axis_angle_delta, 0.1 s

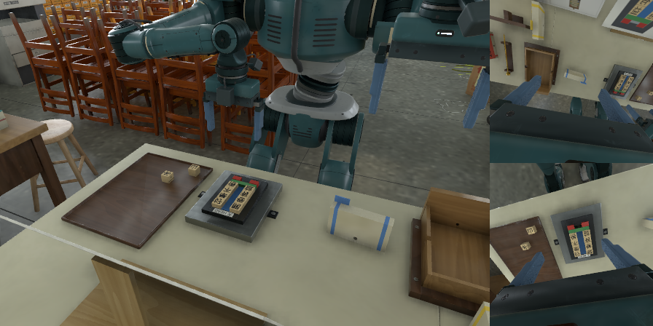R 356 -76 187, 0 -1 -100, 0 100 -1, 110. L 482 282 346, 0 0 -100, 0 -100 0, 110. Base. Camera 967 240 538, -76 -36 -54, -42 91 -2

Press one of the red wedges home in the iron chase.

done
